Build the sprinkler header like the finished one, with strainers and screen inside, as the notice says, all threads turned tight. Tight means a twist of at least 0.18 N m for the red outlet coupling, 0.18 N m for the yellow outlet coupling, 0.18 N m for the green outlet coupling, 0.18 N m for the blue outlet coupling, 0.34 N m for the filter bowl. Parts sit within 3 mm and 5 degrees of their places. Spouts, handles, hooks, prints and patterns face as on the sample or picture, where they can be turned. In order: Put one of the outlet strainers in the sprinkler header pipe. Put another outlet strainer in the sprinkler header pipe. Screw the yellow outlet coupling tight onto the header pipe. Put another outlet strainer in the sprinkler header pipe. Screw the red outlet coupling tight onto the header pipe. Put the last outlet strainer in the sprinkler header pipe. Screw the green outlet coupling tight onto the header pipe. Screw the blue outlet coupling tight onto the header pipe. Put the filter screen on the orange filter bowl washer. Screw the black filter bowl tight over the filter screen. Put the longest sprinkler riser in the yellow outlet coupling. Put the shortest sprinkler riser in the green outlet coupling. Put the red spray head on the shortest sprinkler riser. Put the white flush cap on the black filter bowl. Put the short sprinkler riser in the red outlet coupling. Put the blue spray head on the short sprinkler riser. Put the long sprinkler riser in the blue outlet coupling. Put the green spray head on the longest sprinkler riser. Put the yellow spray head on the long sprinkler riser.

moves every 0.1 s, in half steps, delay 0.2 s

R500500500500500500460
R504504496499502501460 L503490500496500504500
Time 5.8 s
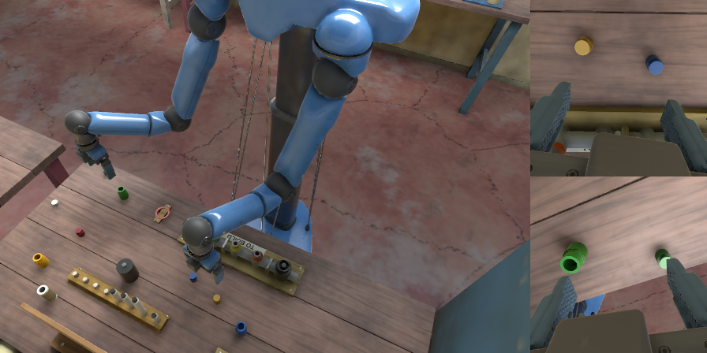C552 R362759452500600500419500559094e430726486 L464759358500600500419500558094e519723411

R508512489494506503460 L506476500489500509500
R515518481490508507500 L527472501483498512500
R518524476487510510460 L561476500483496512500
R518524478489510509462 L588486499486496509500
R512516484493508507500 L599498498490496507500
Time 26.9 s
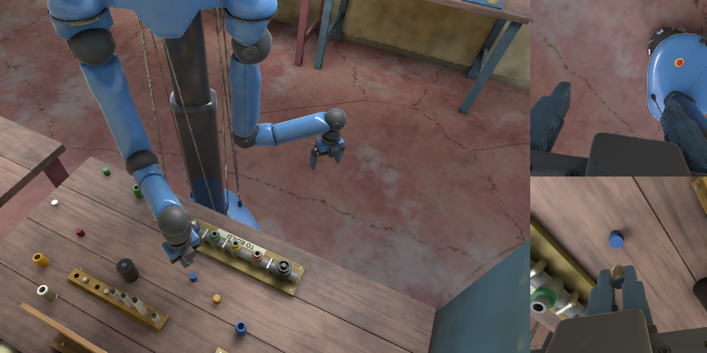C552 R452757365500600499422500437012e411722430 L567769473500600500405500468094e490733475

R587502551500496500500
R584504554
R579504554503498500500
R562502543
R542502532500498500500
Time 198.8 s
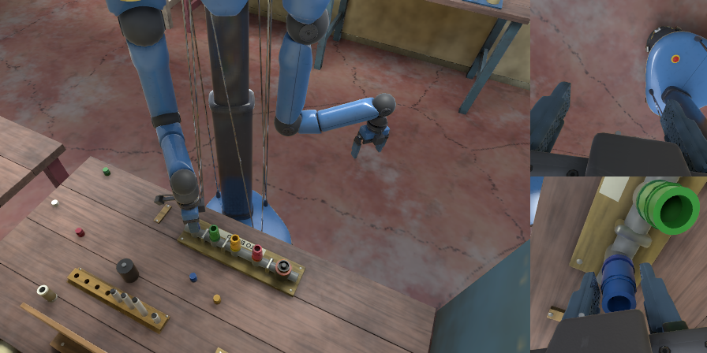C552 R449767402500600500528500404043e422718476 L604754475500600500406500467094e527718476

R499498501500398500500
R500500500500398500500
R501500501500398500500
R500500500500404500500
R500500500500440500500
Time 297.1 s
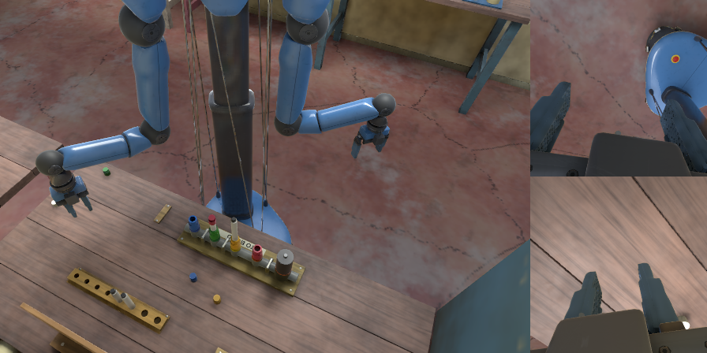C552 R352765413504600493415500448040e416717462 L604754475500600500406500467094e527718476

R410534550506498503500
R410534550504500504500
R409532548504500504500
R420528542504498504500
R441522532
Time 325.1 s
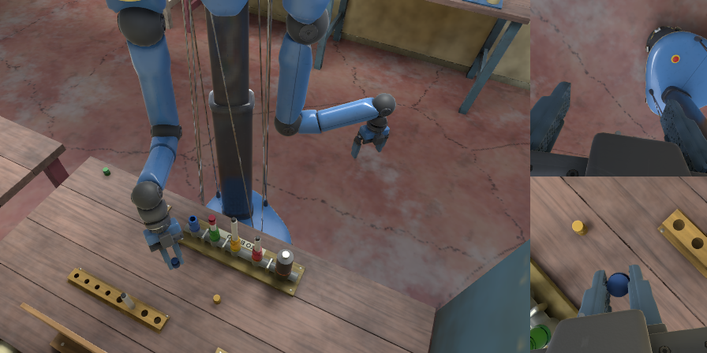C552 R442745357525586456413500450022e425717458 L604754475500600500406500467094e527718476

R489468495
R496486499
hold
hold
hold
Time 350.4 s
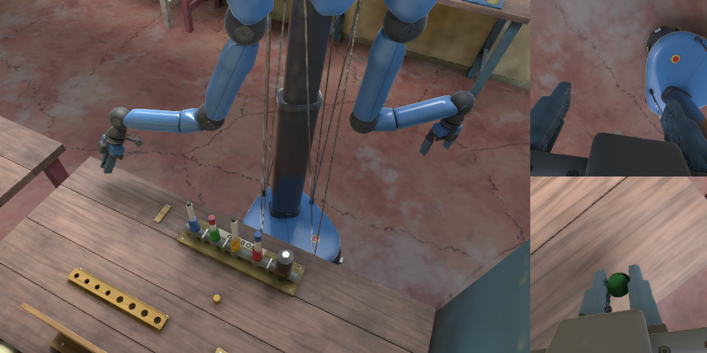C552 R359772462460587470441500580022e461713475 L671754480500600500406500467094e594718481

R571460427500484500500
R570460428500484500500
R570460428499484499500
R570460428499482499500
R571460427499482499500
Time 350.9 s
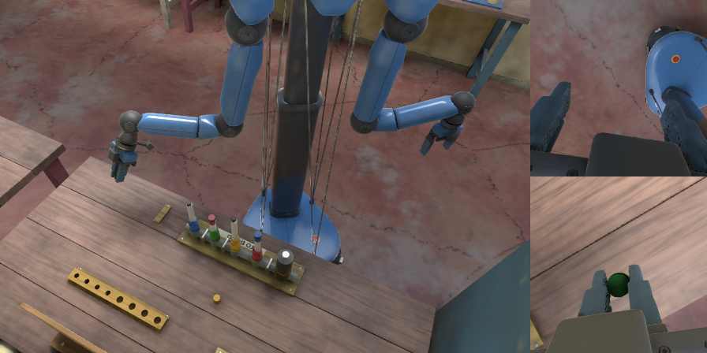C552 R380760441465587465429499570022e479717471 L671754480500600500406500467094e594718481

R571460427499484499500
R571460427497484500500
R570460428499482501500
R570460428500482500500
R570460428499484499500
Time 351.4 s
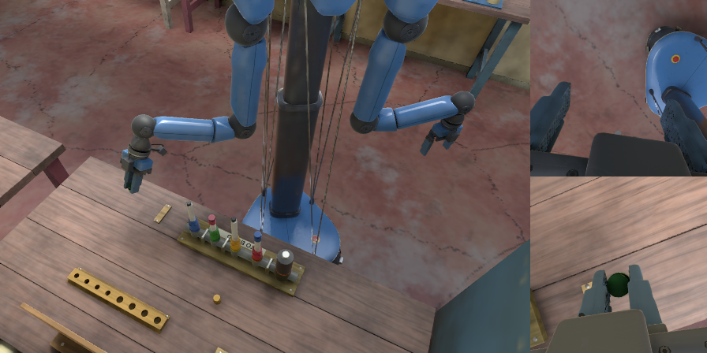C552 R398749423470586460419499559022e488718472 L671754480500600500406500467094e594718481

R570458428499484499500
R571458427499482499500
R571460427499482499500
R570460428500484500500
R571460430500484500500
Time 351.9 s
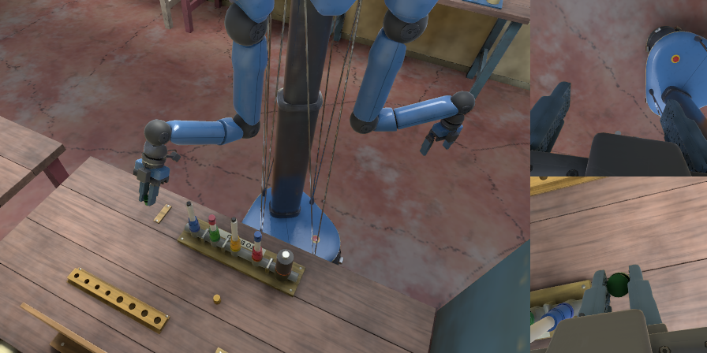C552 R417738403477586456411500546022e491718472 L671754480500600500406500467094e594718481

R575462434499482499500
R583464441499482499500
R588468449499482499500
R597472460499482499500
R603478471500482500500
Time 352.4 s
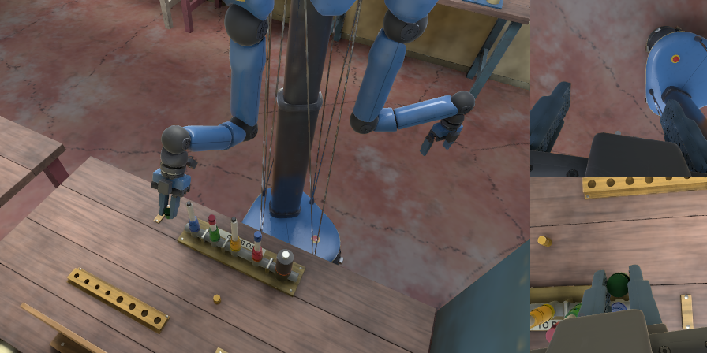C552 R439728385484586452405499531022e489718469 L671754480500600500406500467094e594718481

R606484486501484499500
R607490498500484497500
R606496508499484499500
R601498514500486500500
R581500514501490499500
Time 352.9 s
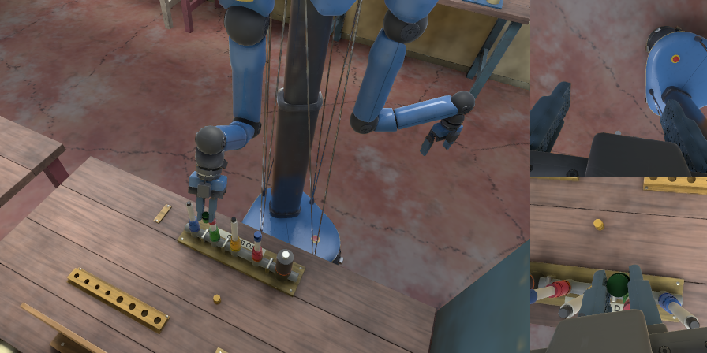C552 R468723381492587451401500516022e491718471 L671754480500600500406500467094e594718481

R557500510500492497500
R528502505
hold
R500500500
hold
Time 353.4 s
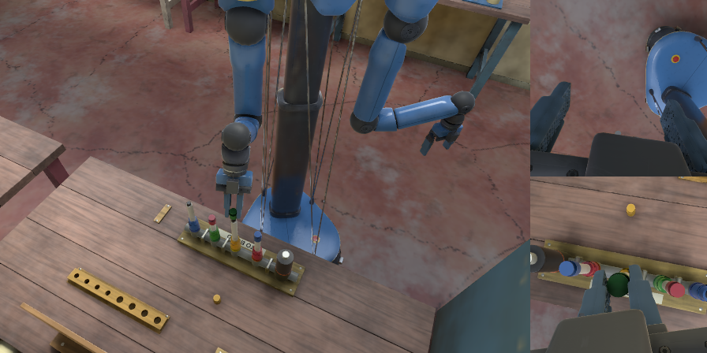C552 R484723383496587450400500509022e493718478 L671754480500600500406500467094e594718481

R500500500
R500508500
R500516500
R500516500
R500514500
R500514500
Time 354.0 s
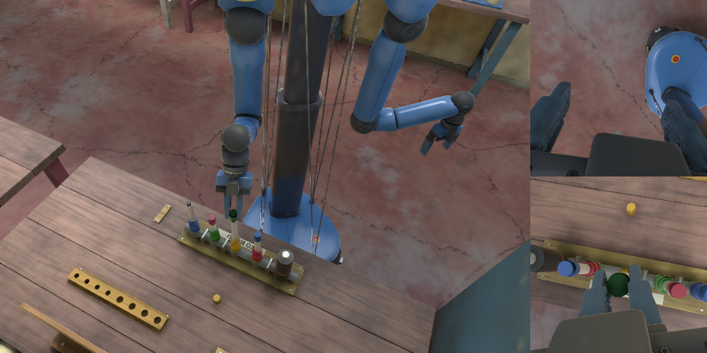C552 R484725383496587450400500509022e493718480 L671754480500600500406500467094e594718481

R500514500
R500512500
hold
hold
hold
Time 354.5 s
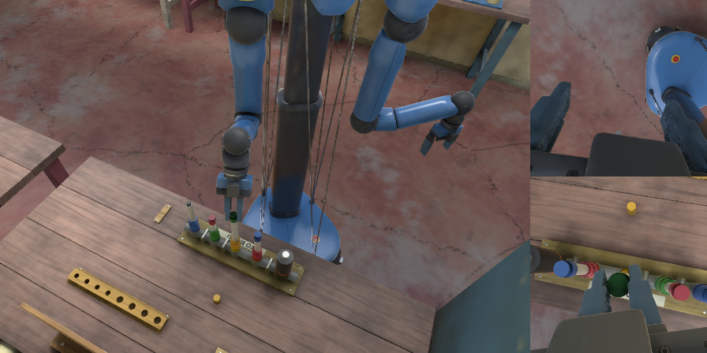C552 R484727383496586449400500509022e493718481 L671754480500600500406500467094e594718481

R500518500506500500500
R499528501508500500500
R499534501510500498500
R500534500510500498500
R500536500
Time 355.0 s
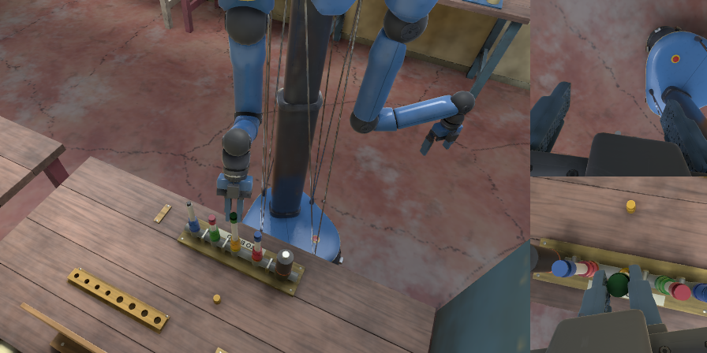C552 R484728383496587450400500509022e493718481 L671754480500600500406500467094e594718481

hold
R500530500
hold
R500526500
R500514500501500499500
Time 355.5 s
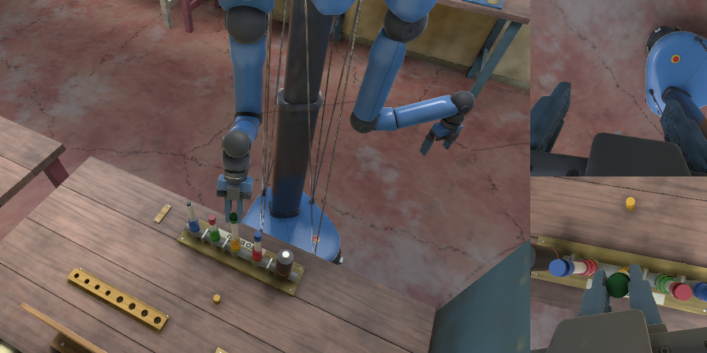C552 R484729383495587452400500509022e493718481 L671754480500600500406500467094e594718481

R500500500497500500500
R499496499
hold
R501496501497500500500
hold
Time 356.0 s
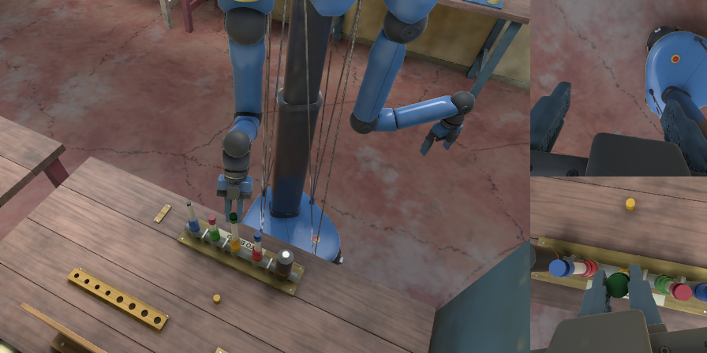C552 R484729383496587451400500509022e493718482 L671754480500600500406500467094e594718481

R500496500
hold
R500496500500500500519
hold
hold
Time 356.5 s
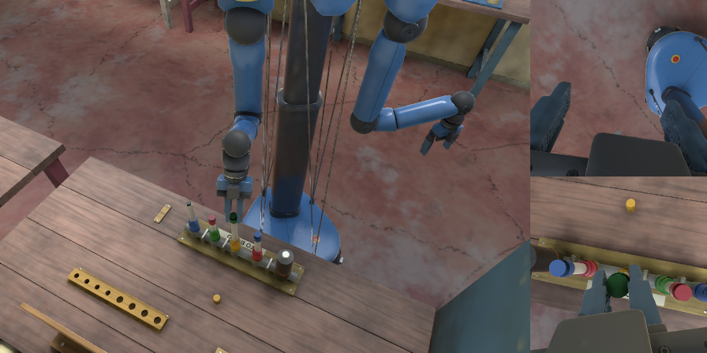C552 R484729383496587450400500509022e493718482 L671754480500600500406500467094e594718481

hold
hold
R500502500
R500498500
R500474500
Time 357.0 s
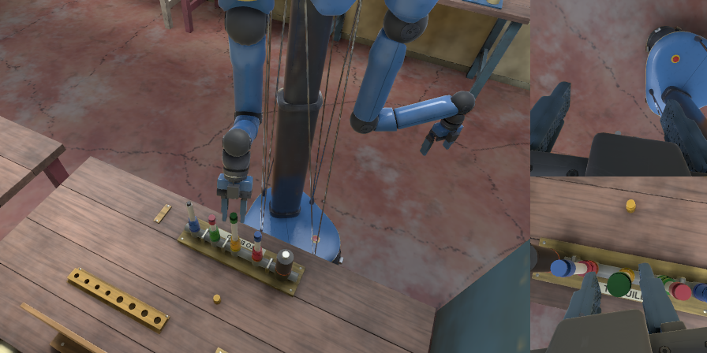C552 R484729384495587450400500509041e493718482 L671754480500600500406500467094e594718481

R499450496500498500500
R493450476500486500500
R485464452500474500500
R482490438500468500500
R481516434500466500500
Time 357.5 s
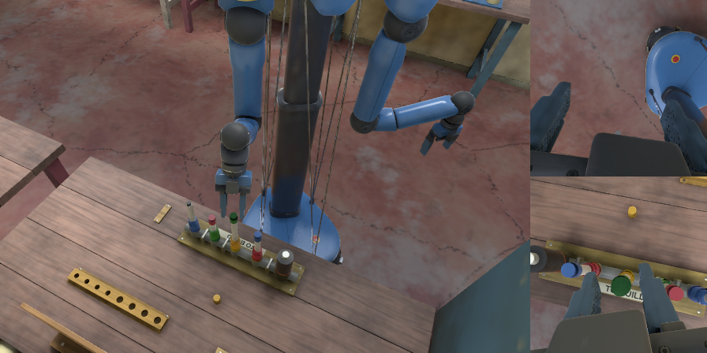C552 R484720381498586450400500504041e492718474 L671754480500600500406500467094e594718481

R479536435500466500500
R481552439500466500500
R484568445500468500500
R484582451500472500500
R487590456499476501500
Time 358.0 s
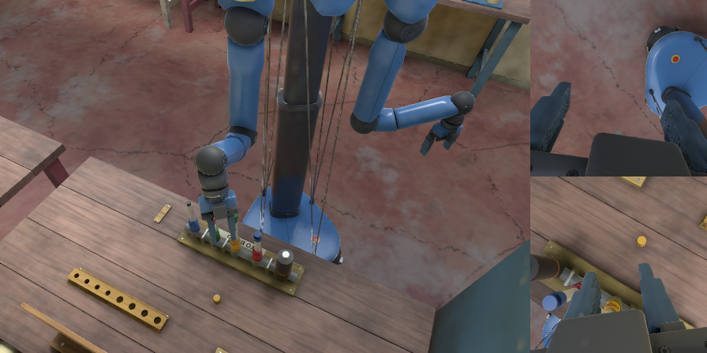C552 R479726363514587452404500472041e488717458 L671754480500600500406500467094e594718481

R487594462499478501500
R488598466500480500500
R490598468500482500500
R490596468499482501500
R490590470499484501500
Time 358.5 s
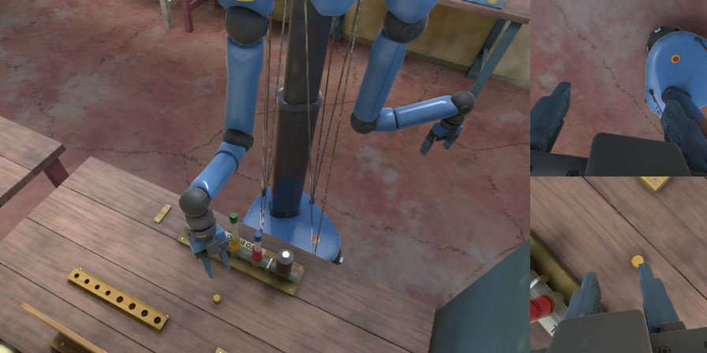C552 R475751351525587457414500450041e485715451 L671754480500600500406500467094e594718481

R491574478500486500500
R496554485500490500500
R498528493
hold
hold
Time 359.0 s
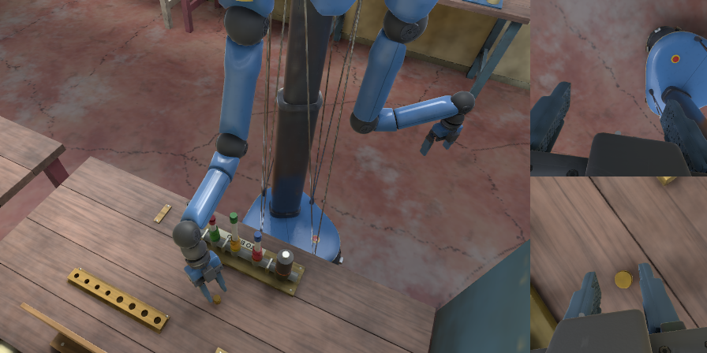C552 R472773344532586461422501437041e481711441 L671754480500600500406500467094e594718481

hold
hold
R500526500
R500550500
R500550500
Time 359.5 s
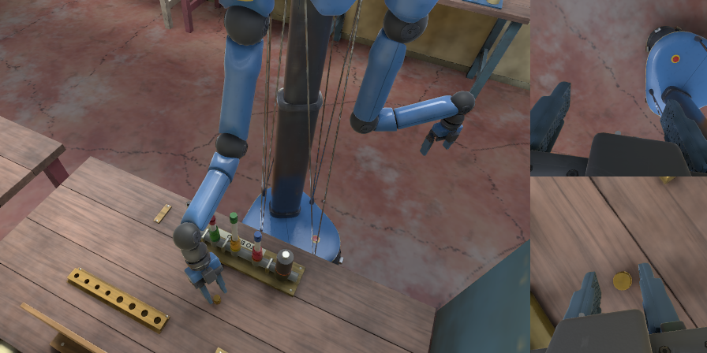C552 R472774344531587461422500437041e481711441 L671754480500600500406500467094e594718481

R499536499
R500518500
hold
hold
hold
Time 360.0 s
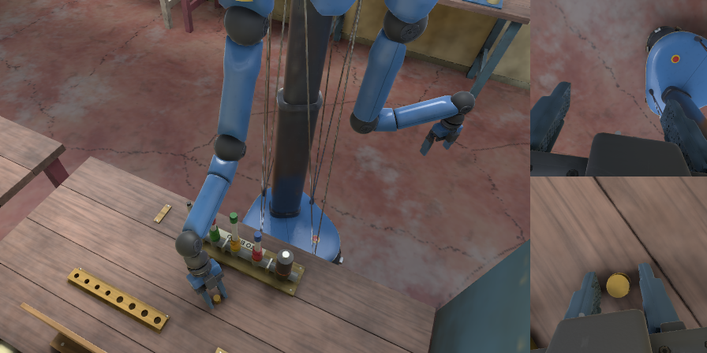C552 R472784344532586461422500437041e480710439 L671754480500600500406500467094e594718481

R500500500500500500460
hold
hold
hold
hold
hold
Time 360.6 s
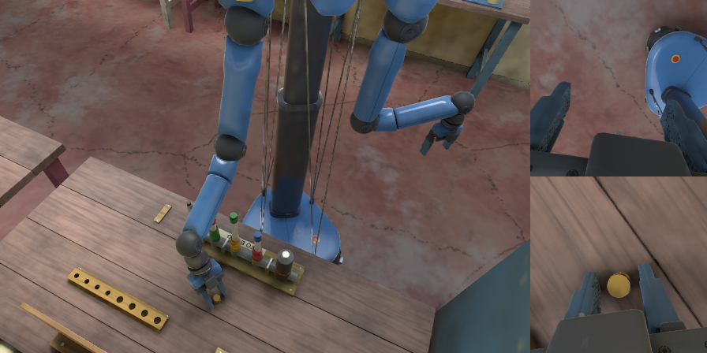C552 R472784344532587461422500437039e480710439 L671754480500600500406500467094e594718481

R500496500
R500484500
R499468501
R497454506499504501500
R497448509500508500500
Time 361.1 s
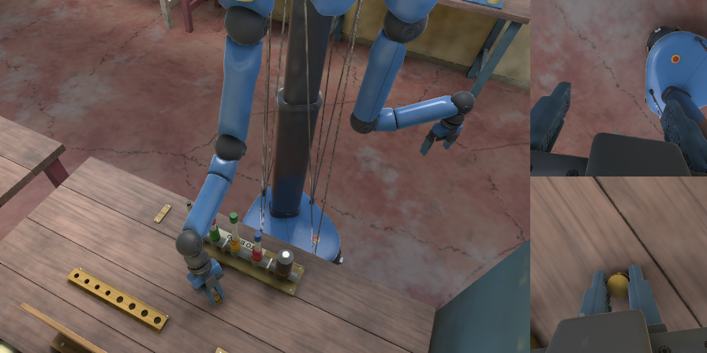C552 R472783344532587461422500437022e480711439 L671754480500600500406500467094e594718481

R497458511500508500500
R496472510500508500500
R497488506
R497496500500502500500
hold
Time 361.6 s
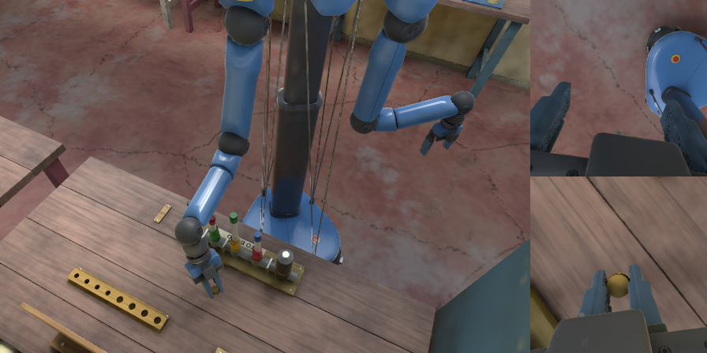C552 R472771346528587459418500442022e482713445 L671754480500600500406500467094e594718481

R500500500
R499496501500502500500
R490480510500510500500
R481460520500518500500
R472442529500528500500
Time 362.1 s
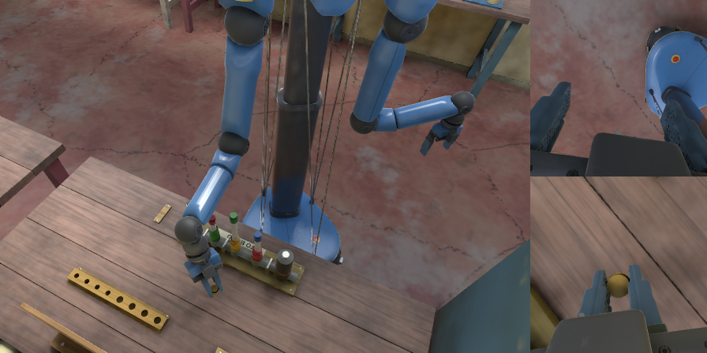C552 R471771346528587459417500444022e482713445 L671754480500600500406500467094e594718481

R465430533500534500500
R462426536500536500500
R462426536500536500500
R464430535500536500500
R465434536501536499500
